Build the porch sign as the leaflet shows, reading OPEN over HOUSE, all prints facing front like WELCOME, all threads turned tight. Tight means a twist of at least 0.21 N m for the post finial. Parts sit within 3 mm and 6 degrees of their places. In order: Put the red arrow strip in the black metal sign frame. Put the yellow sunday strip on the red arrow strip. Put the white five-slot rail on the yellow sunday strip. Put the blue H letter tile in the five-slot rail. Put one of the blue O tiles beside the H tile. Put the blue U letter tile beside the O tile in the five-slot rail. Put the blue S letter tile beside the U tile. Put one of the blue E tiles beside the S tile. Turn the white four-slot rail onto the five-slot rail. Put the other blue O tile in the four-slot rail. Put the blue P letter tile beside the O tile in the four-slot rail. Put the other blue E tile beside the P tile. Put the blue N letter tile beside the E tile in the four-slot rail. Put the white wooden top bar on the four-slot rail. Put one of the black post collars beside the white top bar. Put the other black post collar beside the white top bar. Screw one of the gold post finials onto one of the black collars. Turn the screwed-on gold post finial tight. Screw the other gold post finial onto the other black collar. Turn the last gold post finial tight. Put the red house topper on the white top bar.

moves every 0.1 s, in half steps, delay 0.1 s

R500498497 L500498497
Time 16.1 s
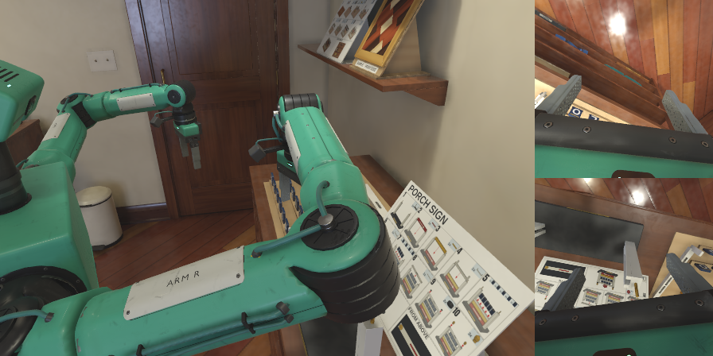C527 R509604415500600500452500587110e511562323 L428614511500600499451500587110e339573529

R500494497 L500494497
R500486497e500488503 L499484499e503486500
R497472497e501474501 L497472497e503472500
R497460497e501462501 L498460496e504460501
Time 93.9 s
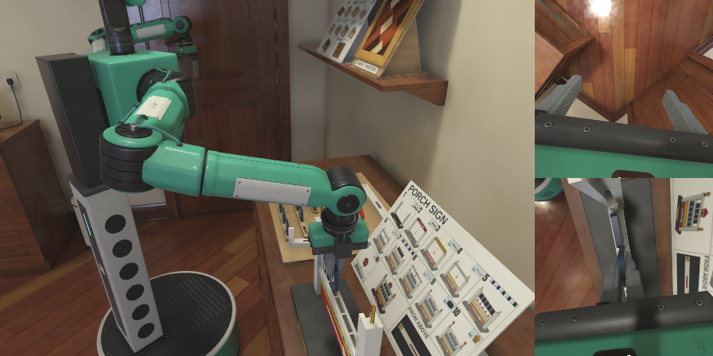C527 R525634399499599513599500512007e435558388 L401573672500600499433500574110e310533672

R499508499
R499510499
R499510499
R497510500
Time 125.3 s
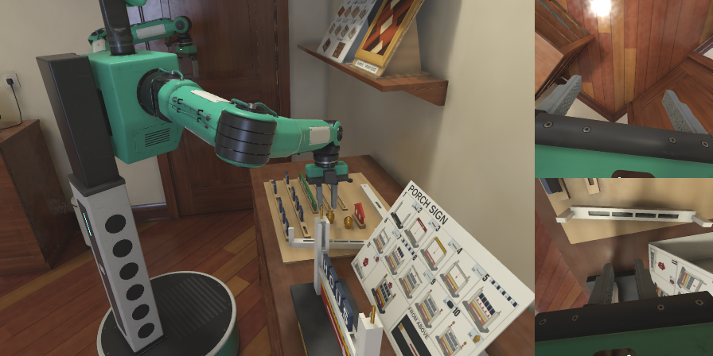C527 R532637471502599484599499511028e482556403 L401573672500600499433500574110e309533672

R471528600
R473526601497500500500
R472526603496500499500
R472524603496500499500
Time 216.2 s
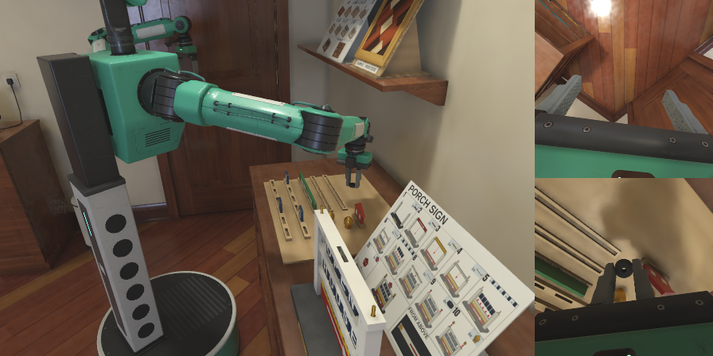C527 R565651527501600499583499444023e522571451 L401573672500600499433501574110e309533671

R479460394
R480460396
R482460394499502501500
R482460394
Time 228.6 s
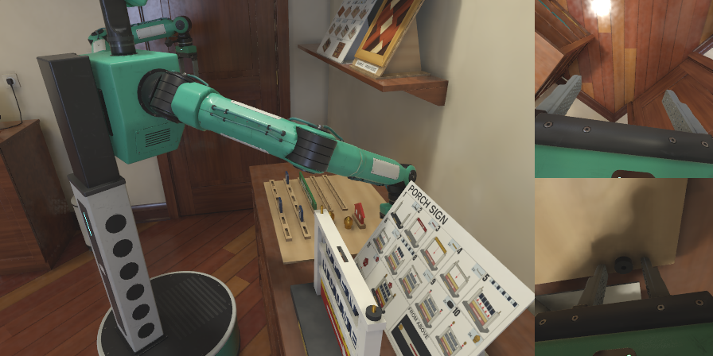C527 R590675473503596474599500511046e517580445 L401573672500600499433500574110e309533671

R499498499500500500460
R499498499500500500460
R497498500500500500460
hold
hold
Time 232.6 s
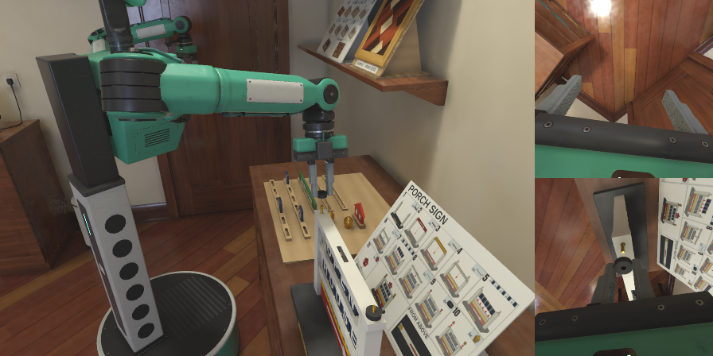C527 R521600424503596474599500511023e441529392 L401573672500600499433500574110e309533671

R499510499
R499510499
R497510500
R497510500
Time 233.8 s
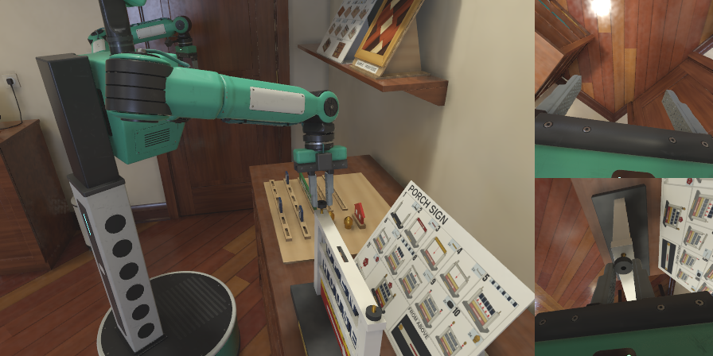C527 R521607424503596474599500511023e443530393 L401573672500600499433500574110e309533671

R497510500
R497510500e503512497
R499510499e503510497
R499510499
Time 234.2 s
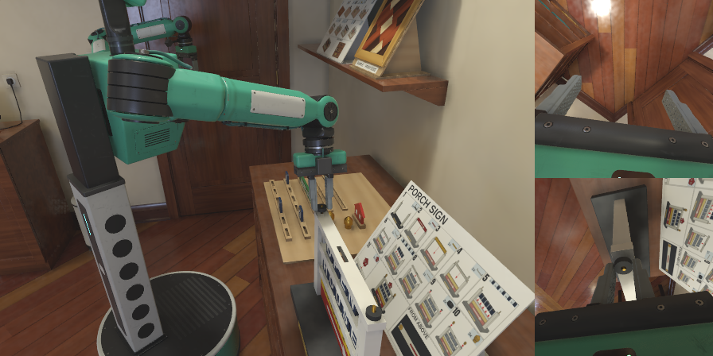C527 R521609424503596473599500511023e443531392 L401573672500600499433500574110e309533671

R497508500
hold
hold
R499498499501500499515
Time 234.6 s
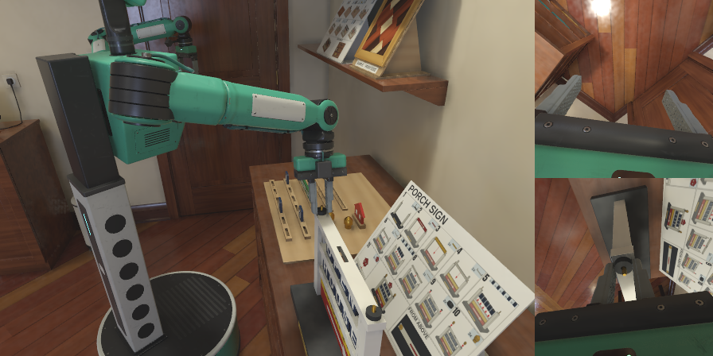C527 R521611424503596473599500512023e444531392 L401573672500600499433500574110e309533671

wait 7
R499500499
hold
hold
hold
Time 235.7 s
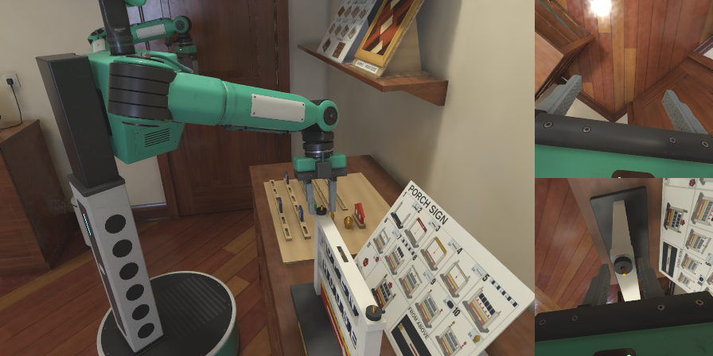C527 R522611424504596474599499512038e444531392 L401573672500600499433500574110e309533671

R497482500
R499466501
R497466509
R496480521
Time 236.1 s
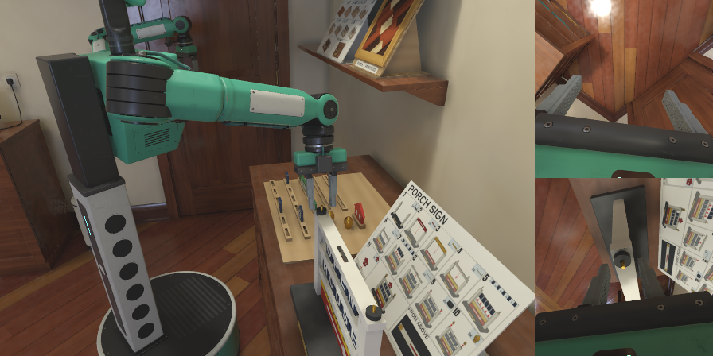C527 R522607424504596474599499512038e443531392 L401573672500600499433500574110e309533671

R497496547500502500500
R499506571503504500514e548518504
R500516591504506501500
R498522603507508501500
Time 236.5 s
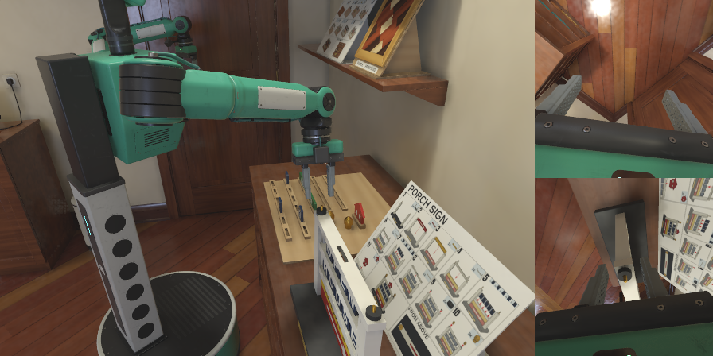C527 R522607436503597475600499510052e448532393 L401573672500600499433500574110e309533671

R501528609510512501500
R506532610511514500500
R514540604511514500500
R522548598511514500500
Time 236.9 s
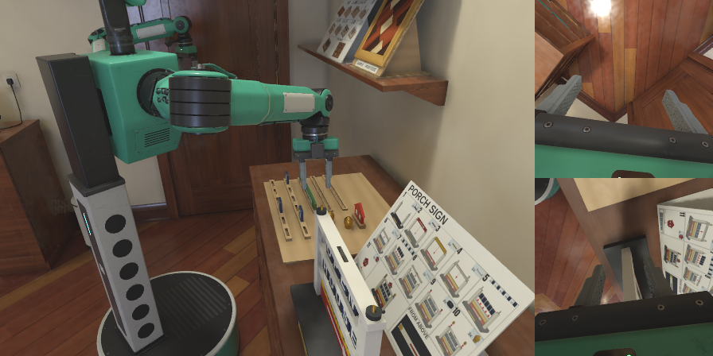C527 R523613459501598481600499501052e465537396 L401573672500600499433500574110e309533671

R535560585513514498500
R543570574513516498500
R543576568513516498500
R541576570513514498500
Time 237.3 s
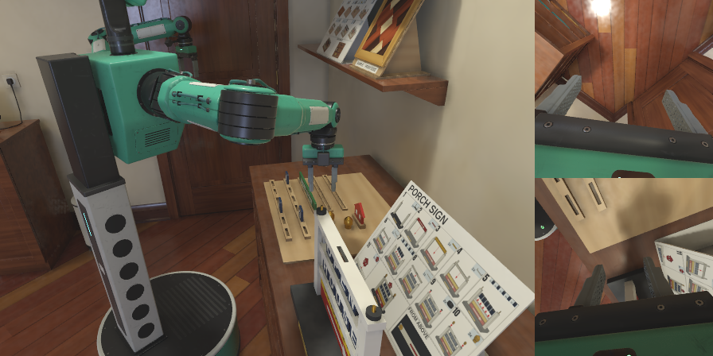C527 R531627477499599489599499489052e484546404 L401573672500600499433500574110e309533671

R539574573511512497500
R533572578508512497500
R528568584508510497500
R525562584508508497500
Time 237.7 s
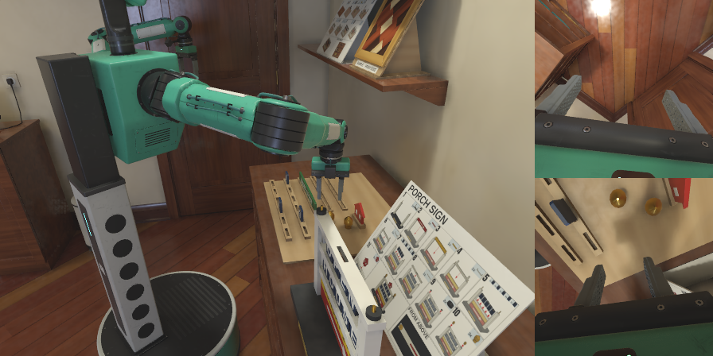C527 R538643493500600496598500480052e498556415 L401573672500600499433500574110e309533671

R517552575
R511544561501502499500
R507534537
R502526516e515508519
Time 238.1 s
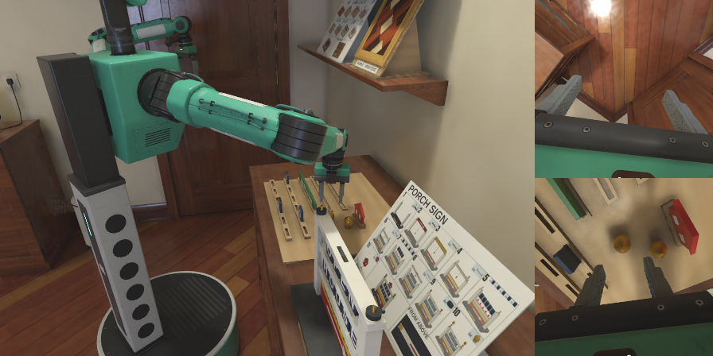C527 R542654508500600499597500477052e508566427 L401573672500600499433500574110e309533671

R499514501501500499500e507500510
hold
hold
hold
R497514500
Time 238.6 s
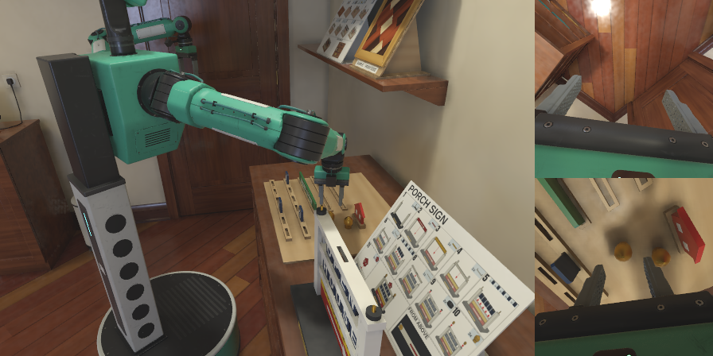C527 R542657509501600500597499477052e510567429 L401573672500600499433500574110e309533671

R497532500
R499546499
R499548499
R497544497
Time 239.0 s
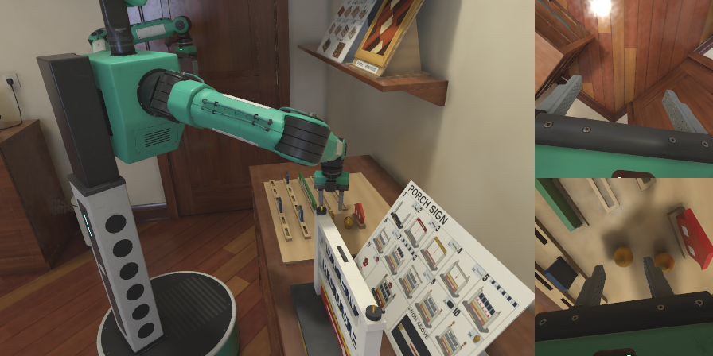C527 R542663509501600500597499477052e511569431 L401573672500600499433501574110e309533671

R497536500
R499528499
R499518499
R499508499
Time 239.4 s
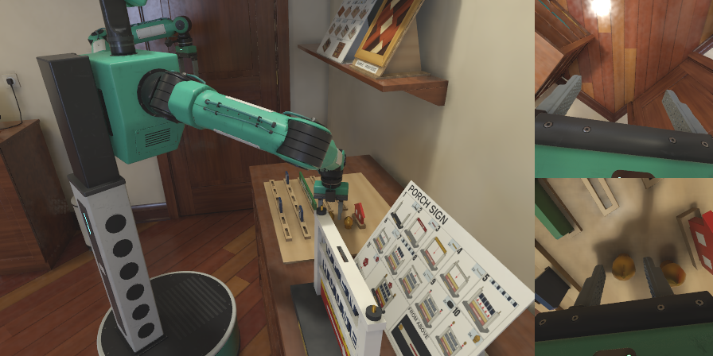C527 R542672509501600500597499477052e512573433 L401573672500600499433500574110e309533671

hold
hold
R499498501500500500460
R499498501500500500460
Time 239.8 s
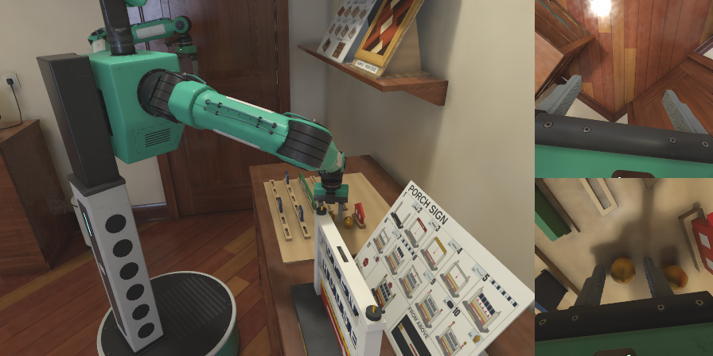C527 R542673509501600500597499477052e512573433 L401573672500600499433500574110e309533671

R499498499500500500460
R499498499500500500490
R499498499500500500490
R499498499500500500490
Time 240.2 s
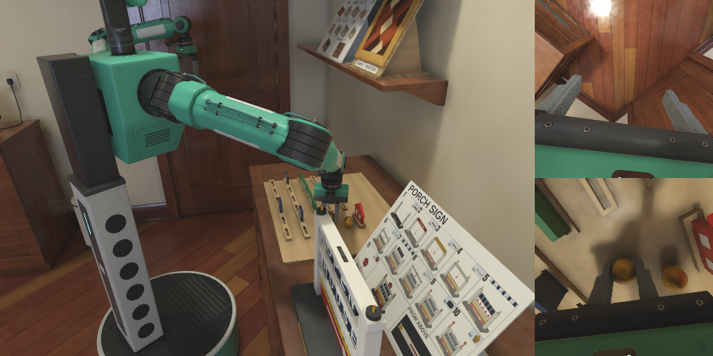C527 R542673509500600500597500477029e512573434 L401573672500600499433500574110e309533671

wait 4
R498486496
R494474489
R488464469
R482458447500498500500
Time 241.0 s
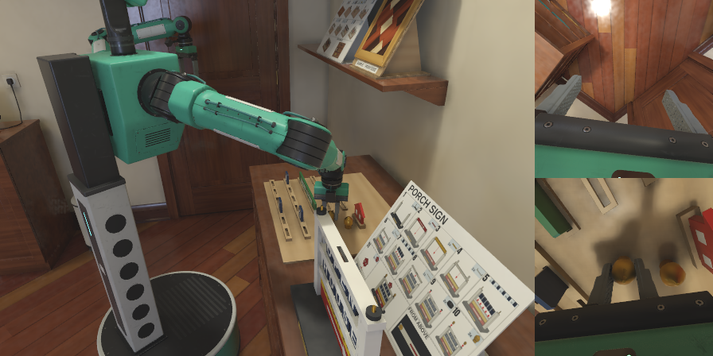C527 R542671508500600499597500477029e511572432 L401573673500600499433500574110e309533671

R480448426500496500500
R479442411500494500500
R482440406500492500500
R483442404500490500500
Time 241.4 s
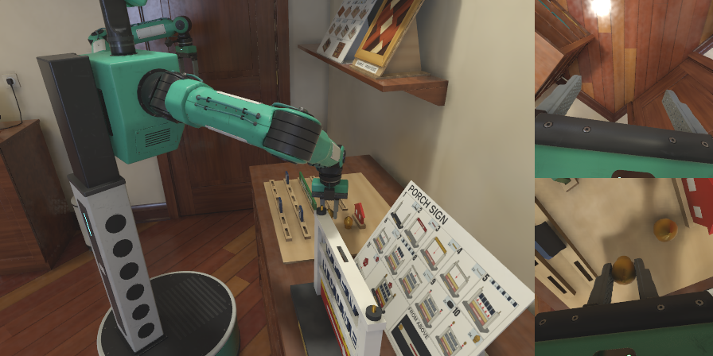C527 R538660494501600500598499480029e503562420 L401573672500600499433500574110e309533671

R490442403500488500500
R496440402500488500500
R503440404499488501500e432452455
R507442402499486501500
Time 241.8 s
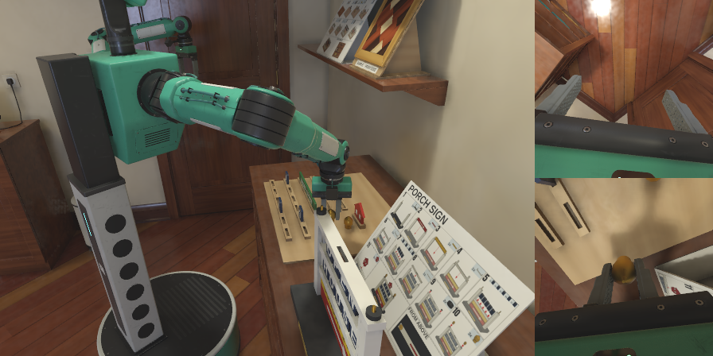C527 R537648473501600500599499488029e489548408 L401573672500600499433500574110e309533671

R513444402500486500500
R516446402500486500500
R519444402500486500500
R517446401500484500500
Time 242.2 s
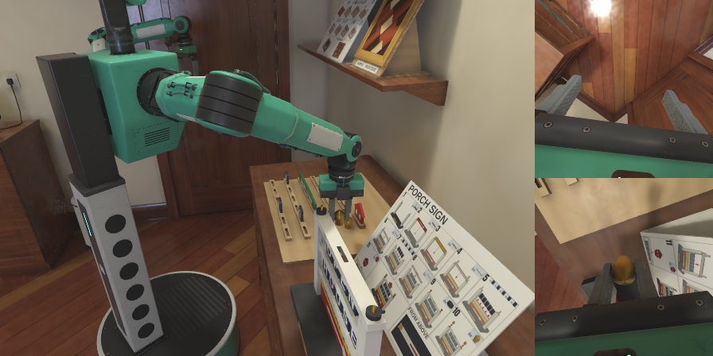C527 R539636453501600500600499498029e475539400 L401573672500600499433500574110e309532671

R516448399500484500500e451480484
R513450399500484500500e457488487
R509452398499484501500e457490487
R504454397497484500500
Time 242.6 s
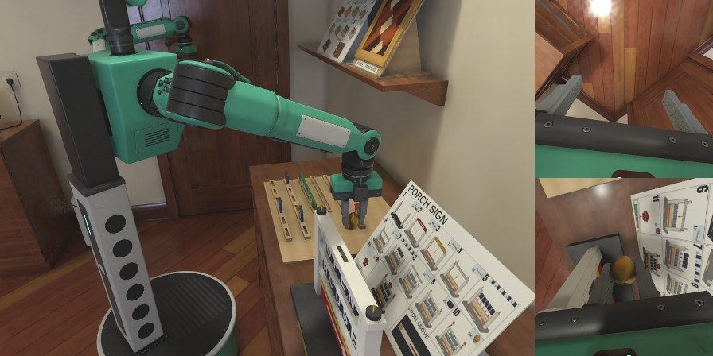C527 R543626432500600500600500509029e464535397 L401573672500600499433500574110e309533671

R500454395499486499500
R497454395500486500500
R492456396500486500500
R487456394499486499500e469500492
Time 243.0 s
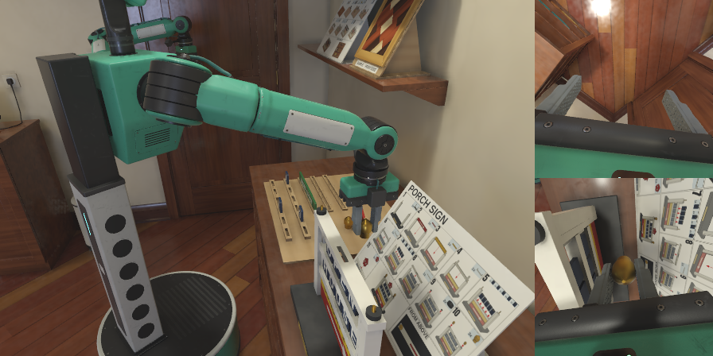C527 R544616410500600500598500520029e457532395 L401573672500600499433500574110e309533671

R483456396499486499500
R480458396500488500500
R477458396500490500500
R475460396497490500500
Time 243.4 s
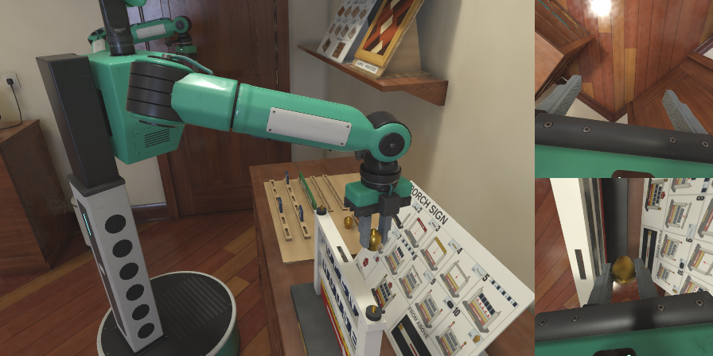C527 R541607387501600500595499530029e450532393 L401573672500600499433500574110e309533671

R473460397497490500500
R470460397500492500500e493508496
R469462402500496500500e496512496
R469470410
